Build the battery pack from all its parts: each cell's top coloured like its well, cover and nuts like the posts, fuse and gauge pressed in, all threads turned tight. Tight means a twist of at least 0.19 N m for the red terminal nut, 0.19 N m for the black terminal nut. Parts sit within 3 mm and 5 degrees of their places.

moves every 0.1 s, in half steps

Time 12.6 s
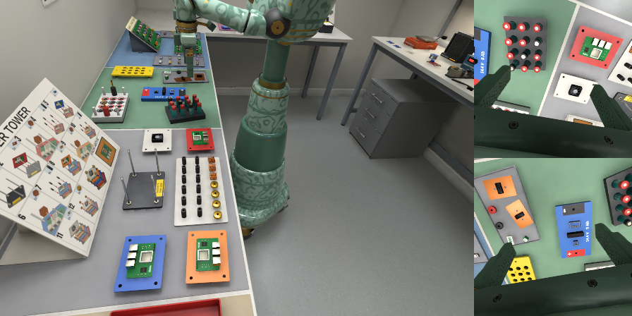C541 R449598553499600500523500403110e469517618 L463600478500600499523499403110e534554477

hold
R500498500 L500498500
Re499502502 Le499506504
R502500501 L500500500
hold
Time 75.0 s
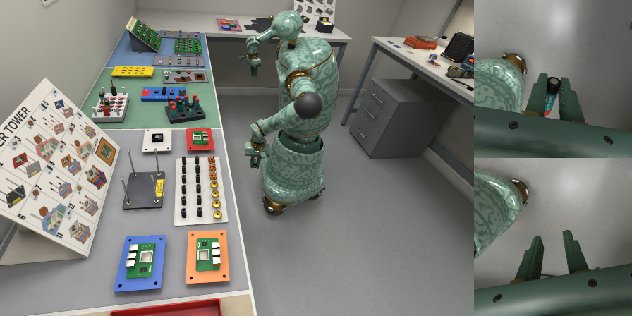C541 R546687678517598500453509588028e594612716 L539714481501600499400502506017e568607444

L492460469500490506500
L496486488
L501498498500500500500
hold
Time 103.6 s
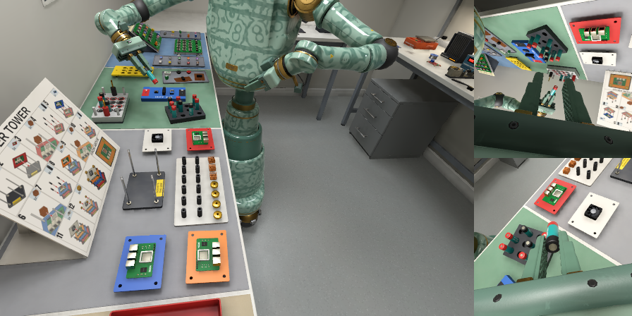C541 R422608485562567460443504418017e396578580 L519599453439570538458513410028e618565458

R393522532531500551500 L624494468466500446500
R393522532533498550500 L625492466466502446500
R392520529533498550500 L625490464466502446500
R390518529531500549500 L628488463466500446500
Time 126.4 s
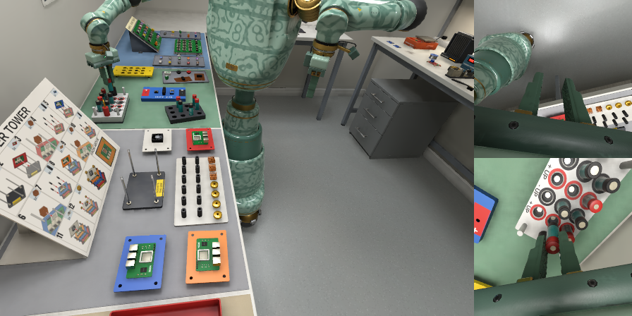C541 R376634506500600501442500419017e390562575 L565595440500600500462500407028e632537468

R500562500
R500552500
R501540503
R502524501
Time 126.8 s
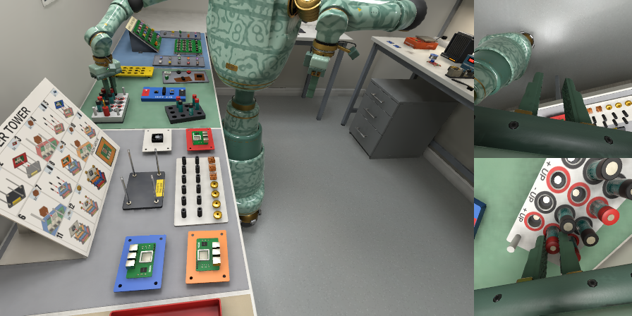C541 R376644506500600500442500418017e391567573 L565595440500600500462500407028e632537468

hold
hold
hold
R500502500498500499511
hold
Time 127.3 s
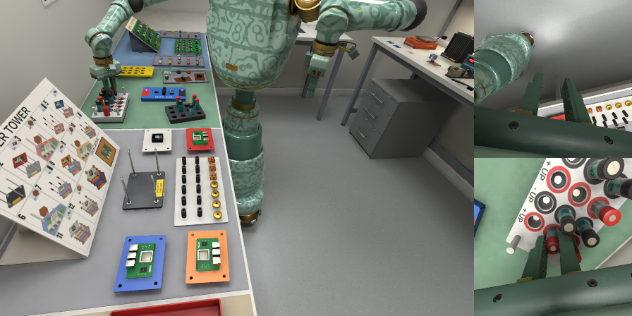C541 R376644506500600500442500419025e392567573 L565595440500600500462500407028e632537468

hold
hold
R499492502
R499464502
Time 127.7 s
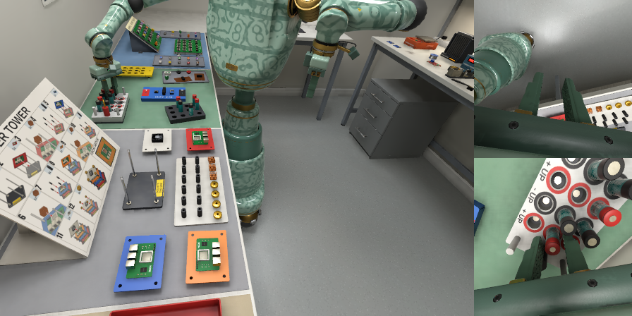C541 R376644506500600499442499419028e392567573 L565595440500600500462500407028e632537468

R504434499
R526418499500498500500
R549422498502496501500
R577454498503492499500
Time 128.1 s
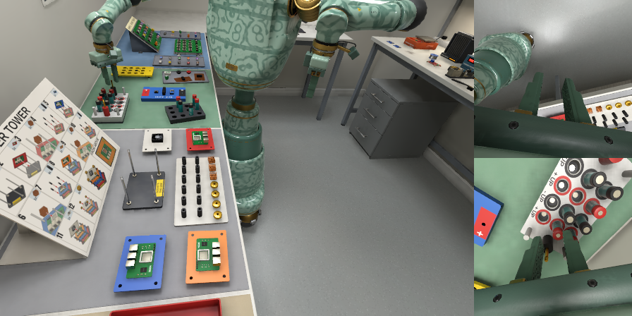C541 R381629505499600499443499418028e389560577 L565595440500600500462500407028e632537468

R599488497501490498500
R611508497501490498500
R612512495501490498500
R612512495501490498500
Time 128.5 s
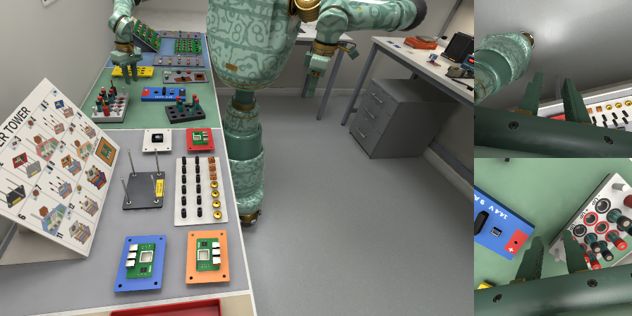C541 R403629505500600500449499414028e390562575 L565595440500600500462500407028e632537468

R611510497500490500500
R610510496500490500500
R610510496501488498500e516532455
R610512496501488498500
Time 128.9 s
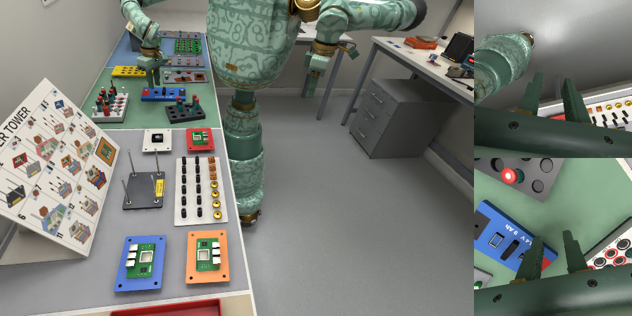C541 R426631504500600500456500410028e392567567 L565595440500600500462500407028e631537468

R606514495500490500500
R591522496500492500500
R571530498501494498500
R540522501501496498500
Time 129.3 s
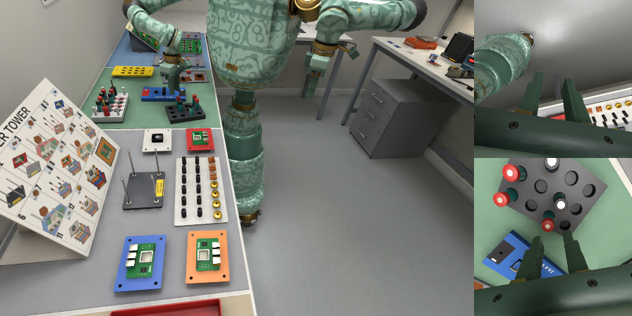C541 R445636503500600500462500408028e397574557 L565595440500600500462500407028e631537468

hold
R500500500
hold
R500502500
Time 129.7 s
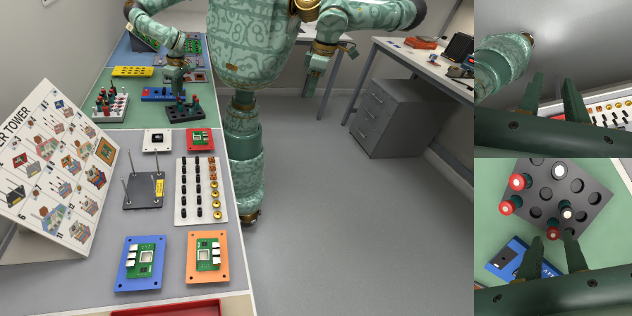C541 R447637503500600500462500407028e398575556 L565595440500600500462500407028e632537468

R500516500
R500530500
R500536500
R501536503
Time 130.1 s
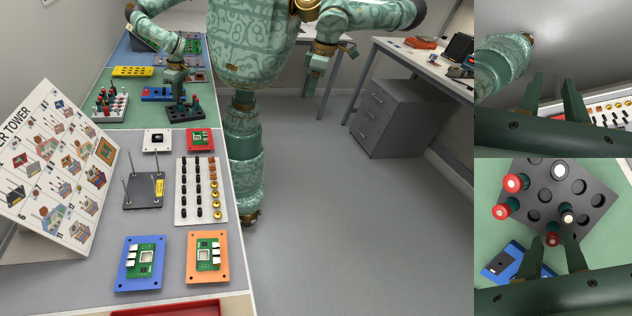C541 R447642503500600500462500407028e399577556 L565595440500600500462500407028e632537468

R499524502
hold
hold
hold
R500498500500500500481
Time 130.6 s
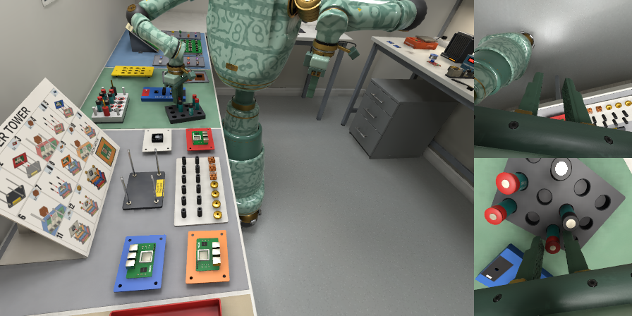C541 R447645503500600500462500407028e400579557 L565595440500600500462500407028e632537468

hold
hold
hold
R500482500
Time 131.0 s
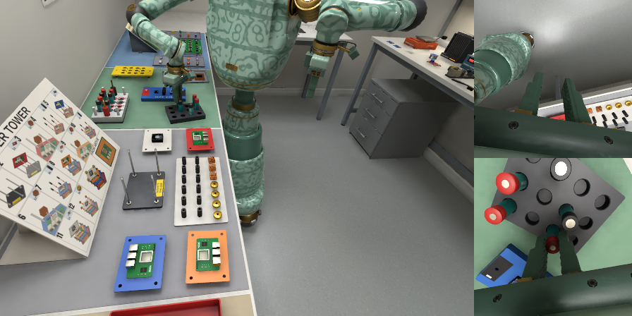C541 R447645503500600500462500407017e400579557 L565595440500600500462500407028e632537468

R500452500
R484430497500502500500
R458426493500504500500
R430440488500506500500
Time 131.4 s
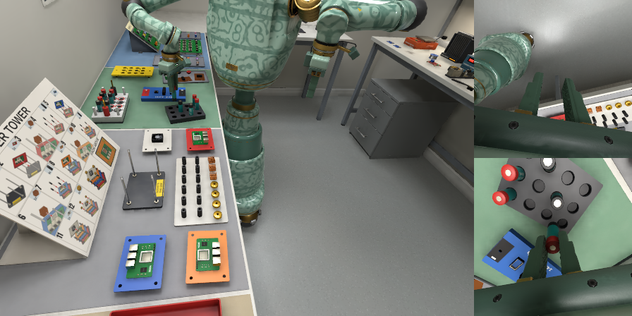C541 R441631502500600500461500408017e396572557 L565595440500600500462500407028e632537468

R411464483500508500500
R400482482500510500500
R399488481500510500500e487484529
R399488481499510502500
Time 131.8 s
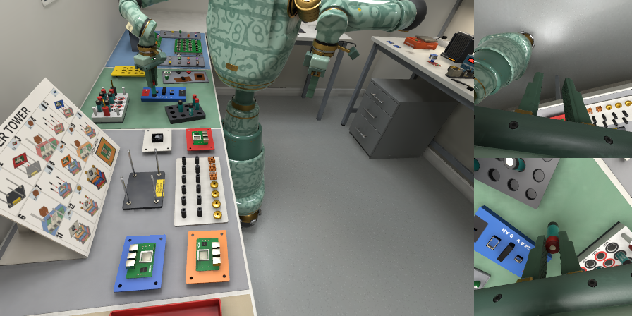C541 R420627498501600500454500411017e392565564 L565595440500600500462500407028e632537468

R398488483499510502500
R398488483499510502500
R399488481500510500500
R399488481500510500500
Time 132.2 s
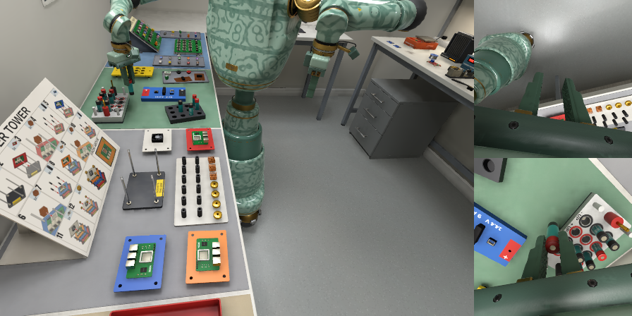C541 R399625494501600500448501415017e391562566 L565595440500600500462500407028e632537468

R399488481499512502500
R407496482499510502500
R421508485499508502500
R446512489
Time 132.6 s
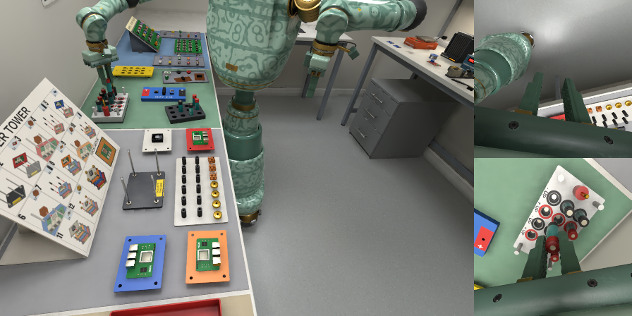C541 R380625490501600500442500418017e391560562 L565595440500600500462500407028e632537468

R476506496499502502500
hold
hold
hold
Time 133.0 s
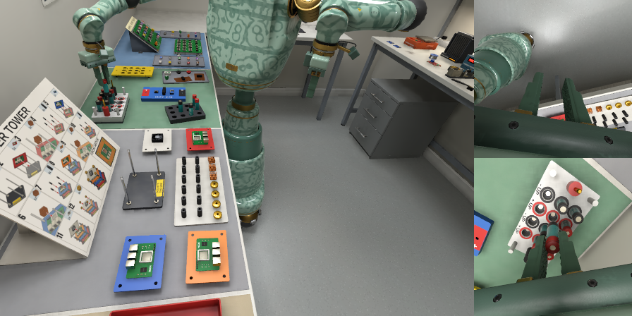C541 R379625490500600500442500419017e391560561 L565595440500600500462500407028e632537468

hold
R499532502
R499562504
R501572503
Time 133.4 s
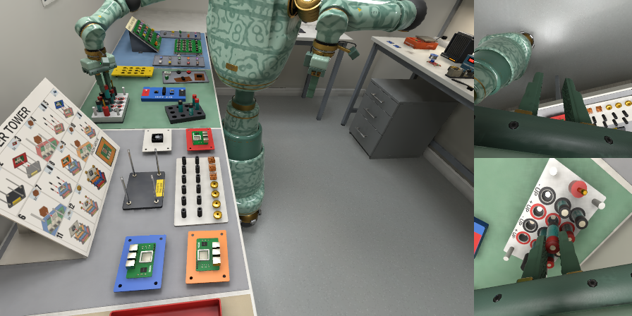C541 R378634490500600500442500419017e392563560 L565595440500600500462500407028e632537468

R502562501
R502552501
R499540502
R500522500
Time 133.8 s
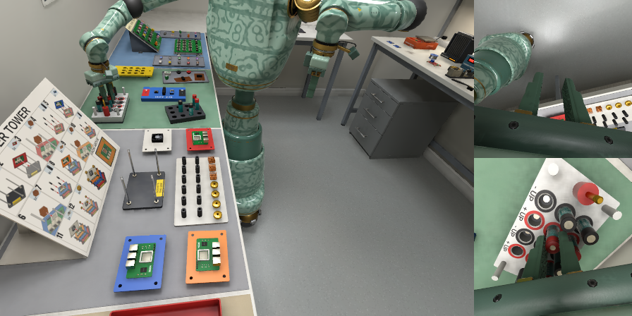C541 R378644490500600500442500419017e395569558 L565595440500600500462500407028e632537468

R499508502
hold
hold
R500502500502500501511
hold
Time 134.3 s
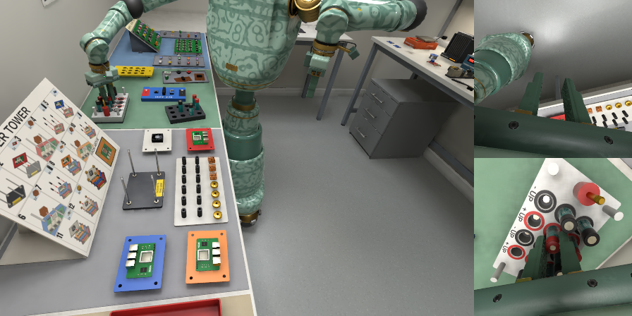C541 R378645490500600500442500419028e395569558 L565595440500600500462500407028e632537468

R500500500500500500500
hold
R501492503
R501462503
